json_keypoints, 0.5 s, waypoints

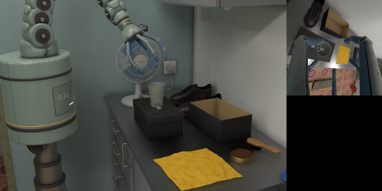R 418 247 289, 63 -7 -78, 15 -97 21, 116, tips 0 -64 192, 61 -20 192, 38 52 191, -38 52 191, -61 -20 192. Camera 1011 -1049 608, -42 85 -30, 90 43 -3
{"arm": {"points": [342.8, 255.5, 381.8, 407.6, 312.9, 274.5, 428.4, 181.8, 302.8], "thumb": [0.0, -64.0, 191.8], "index": [61.1, -19.9, 191.8], "middle": [37.7, 51.9, 191.4], "ring": [-37.7, 51.9, 191.4], "little": [-61.3, -19.9, 191.7]}}

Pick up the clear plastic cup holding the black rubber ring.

{"arm": {"points": [361.5, 262.9, 302.1, 423.0, 323.1, 194.4, 447.1, 192.0, 220.5], "index": [61.3, -20.3, 191.8], "middle": [37.5, 52.4, 191.9], "ring": [-37.5, 52.4, 191.9], "little": [-61.1, -20.2, 191.8]}}
